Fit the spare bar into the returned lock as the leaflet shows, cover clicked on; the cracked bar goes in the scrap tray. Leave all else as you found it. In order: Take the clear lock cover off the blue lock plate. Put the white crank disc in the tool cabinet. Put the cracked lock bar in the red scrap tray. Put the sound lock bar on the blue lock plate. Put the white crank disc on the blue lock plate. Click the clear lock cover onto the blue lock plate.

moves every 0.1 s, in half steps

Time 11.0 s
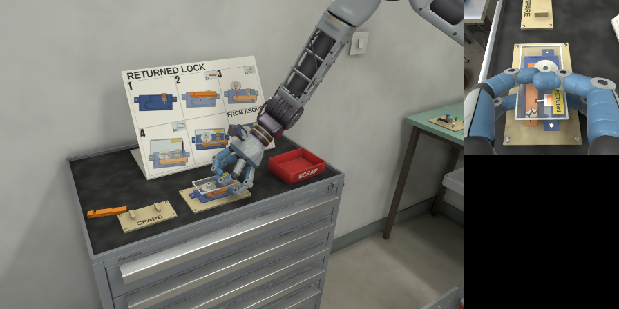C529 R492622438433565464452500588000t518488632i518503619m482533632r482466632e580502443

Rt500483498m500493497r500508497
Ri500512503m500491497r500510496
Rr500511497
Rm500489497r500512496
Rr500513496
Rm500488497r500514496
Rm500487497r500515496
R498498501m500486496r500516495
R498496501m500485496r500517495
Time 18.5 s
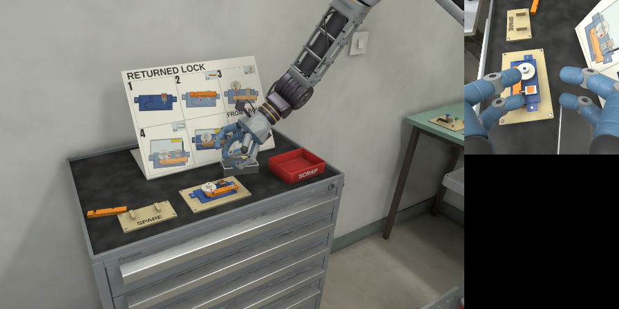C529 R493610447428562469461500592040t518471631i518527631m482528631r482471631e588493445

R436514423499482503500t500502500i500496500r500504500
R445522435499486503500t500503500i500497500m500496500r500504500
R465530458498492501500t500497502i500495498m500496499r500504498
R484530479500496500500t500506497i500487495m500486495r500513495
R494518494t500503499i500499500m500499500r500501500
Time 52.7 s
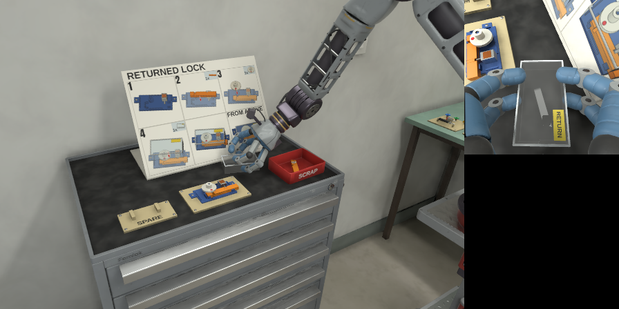C529 R503621467426565483478500597033t518475631i518524630m482534632r482466632e590502447

R481460467500490500500m500481493r500519493
R470462443500484500500m500480492r500521492
R460470424500480500500m500478492r500522492
R453482412500478500500m500477491r500523491
R453488412500476500500m500475491r500525490
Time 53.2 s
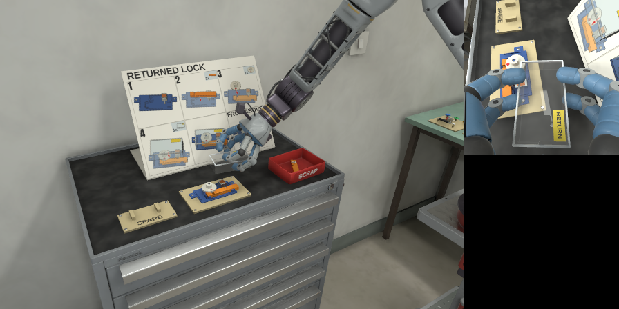C529 R495613451429565473464500593033t518475631i518525630m482534631r482466632e589499438

R457496419500478500500m500474490r500526490
R463502429498484501500m500473490r500528489
R474512450498490501500m500472489r500529488
R486516471m500470488r500530487
R494510490m500469488r500531487
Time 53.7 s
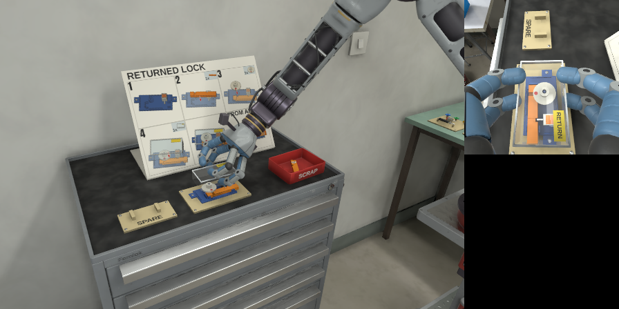C529 R486614436433564464453500588033t518475631i518525630m482533631r482466632e583501433

R500504496m500468487r500533486
R500500500m500467486r500534485
Rm500466485r500535484
Rm500465484
Rr500535483
Rm500464483
hold
Rm500464482r500535482
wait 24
R501514502500498500500
R503526501498498501500
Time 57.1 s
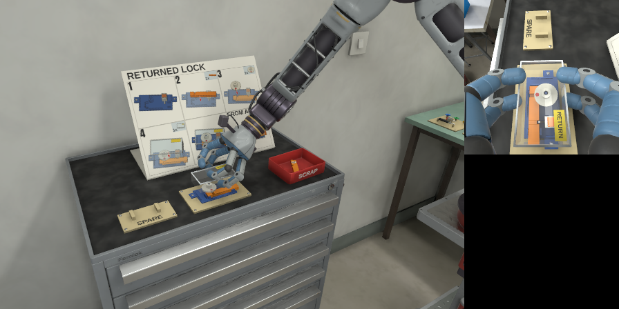C529 R486616435433564463453500588033t518475631i518525630m482534632r482467631e582502433

R501528502
R502520499
R500516500
R500514500
R500512500
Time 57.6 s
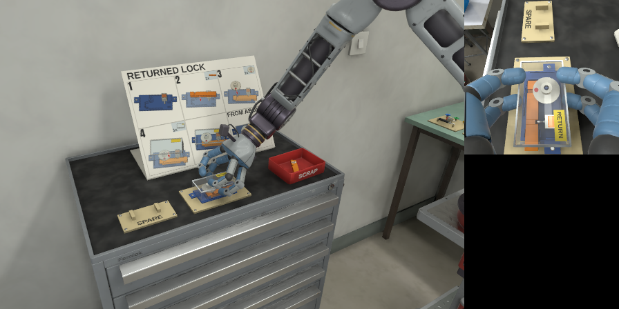C529 R486621435433564463452501588033t518475631i518525630m482534632r482467631e579506435

R500512500
R500514500
R500520500m500464482
R500524500
R502526499
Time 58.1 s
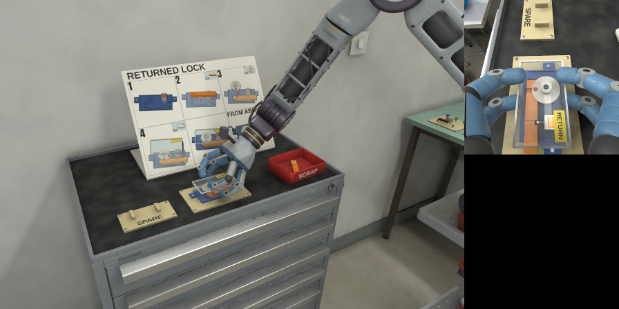C529 R486623435432564463452500588033t518475631i518525630m482533631r482466631e578506435

hold
hold
R503516501
R503508501
R503504501
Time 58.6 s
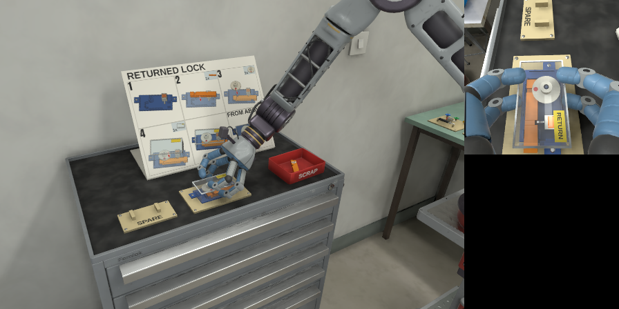C529 R486622435433564463452501588033t518475631i518525630m482533631r482466630e579506435

R501500502
R501498502
hold
hold
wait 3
R504496503t500492501i500508501m500470486r500530486
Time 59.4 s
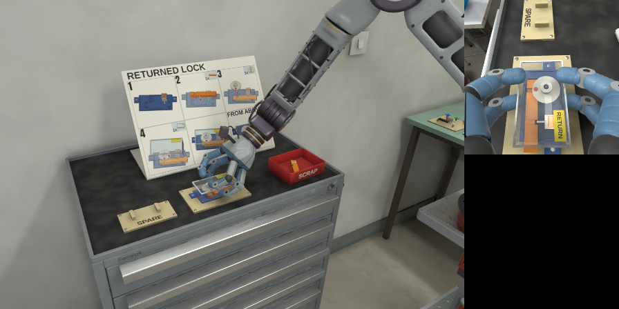C529 R486622435432564463452501588033t518475631i518525630m482533631r482466631e579506435

R507494505t500489505i500511505m500471492r500529492
R510490506t500487510i500513510m500473500r500528500
R514488508t500490512i500512513m500474506r500525508
R511490508t500491510i500511510m500482510r500518511
R506494503t500490506i500511506m500488509r500512509
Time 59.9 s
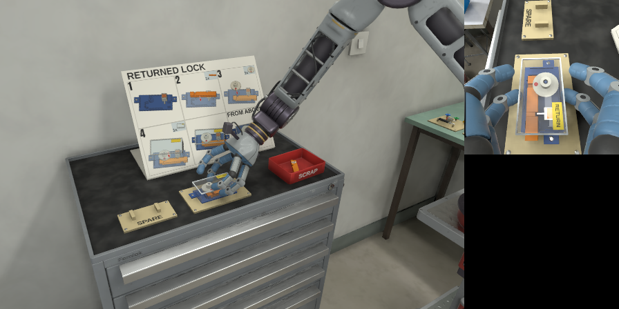C529 R489620437432564463452501588069t518458644i518543644m482533645r482465645e581504436

R502500499t500490503i500510503m500496507r500506507
Rt500489500i500511501m500504504r500499504
R496504497t500490500i500508500m500509502r500493502
R497500499m500513500r500489500
R500486500m500517497r500484497
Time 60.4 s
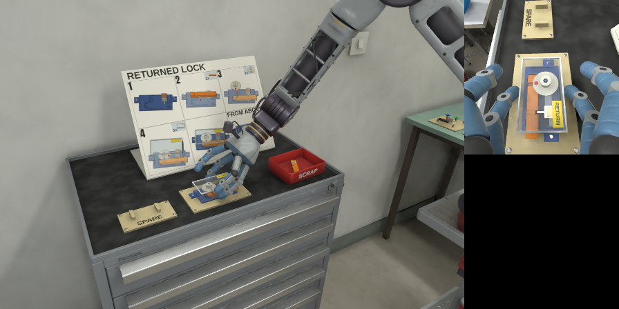C529 R489620437433564463452501588098t518443647i518557647m482542652r482459652e581504435

R502470499m500515495r500484495
R503446501i500501500m500511496
R506428503m500506497r500493497
R514418508
R520424512
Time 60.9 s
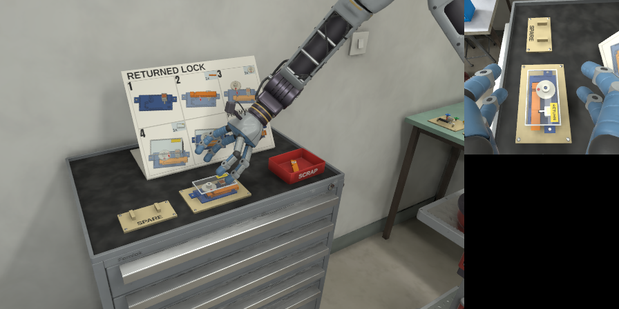C529 R490605437432564463452501588100t518442647i518558647m482557647r482443647e590496432

R520442512
R517462509
R510482506
R504494503
hold
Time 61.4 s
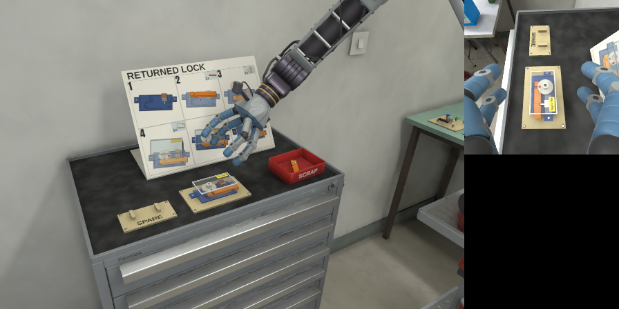C529 R494596439432564463452501588100t518442647i518558647m482558647r482442647e596491431

hold
hold
hold
hold
hold
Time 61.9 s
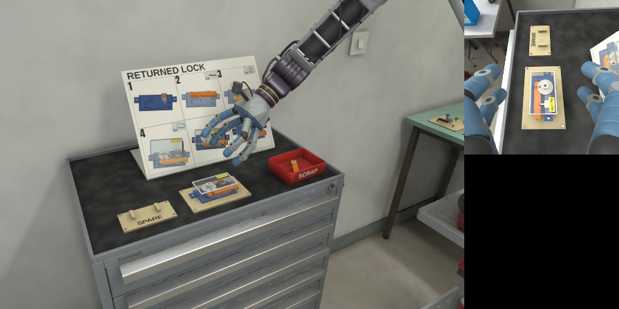C529 R494596439432564463452501588100t518442647i518558647m482558647r482442647e596491431

hold
hold
hold
hold
hold
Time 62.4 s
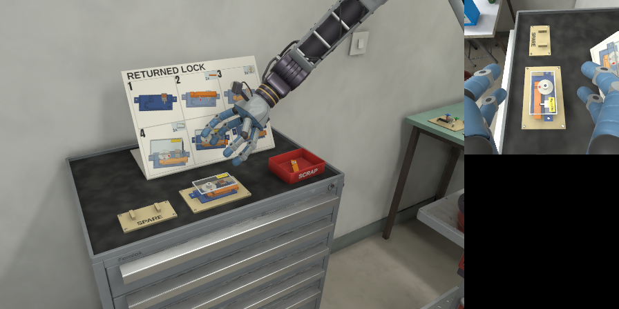C529 R494596439432564463452501588100t518442647i518558647m482558647r482442647e596491431

done
